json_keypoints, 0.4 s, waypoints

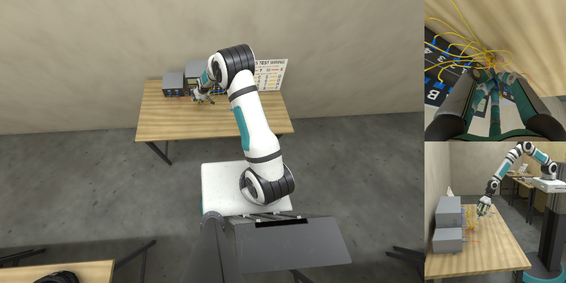R 721 215 145, 40 15 -90, 13 97 21, 31, tips 0 -15 147, 9 -1 146, 17 22 141, -16 22 141, -8 -1 147. Base. Camera 4 184 950, 41 -3 -91, -8 -100 0
{"arm": {"points": [673.5, 197.5, 253.4, 718.2, 190.3, 139.4, 724.8, 239.9, 150.3], "thumb": [0.0, -15.5, 147.3], "index": [9.5, -0.6, 146.5], "middle": [16.5, 22.3, 141.3], "ring": [-16.4, 22.1, 141.1], "little": [-8.1, -0.7, 146.5]}, "base": [0.0, 0.0, 0.000]}

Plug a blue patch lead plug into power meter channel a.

{"arm": {"points": [683.6, 187.7, 256.6, 752.8, 182.7, 155.6, 739.2, 230.7, 156.2], "thumb": [0.0, -14.1, 146.5], "index": [-3.2, -0.4, 139.7], "middle": [16.4, 22.3, 141.4], "ring": [-16.3, 22.1, 141.2], "little": [3.7, 0.1, 139.7]}, "base": [0.1, 0.0, 0.000]}
